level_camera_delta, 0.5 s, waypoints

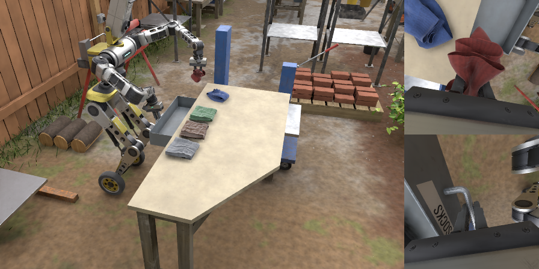R -279 1134 1852, 23 97 -7, -93 24 27, 12. L -19 919 2097, 0 100 0, -99 0 17, 24. Base. Camera 1803, 1 56 83, 100 -1 0

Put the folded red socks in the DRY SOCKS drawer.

R449502515504500514489 L500500500500500500499 B500500500
